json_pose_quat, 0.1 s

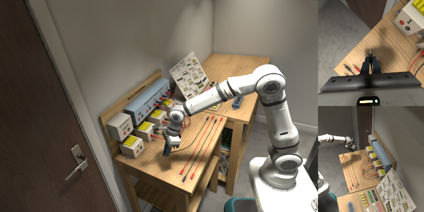R 600 19 95, 30 15 -94, 45 -89 0, 10. Base. Camera 454 681 821, 18 -81 -55, -98 -14 -12
{"arm": {"position": [0.600, 0.019, 0.095], "rotation": [0.041, -0.959, -0.226, -0.168], "gripper": 0.010}, "base": [0.000, 0.000, 0.000]}

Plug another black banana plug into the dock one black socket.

{"arm": {"position": [0.622, 0.004, 0.098], "rotation": [0.025, -0.975, -0.138, -0.171], "gripper": 0.000}}
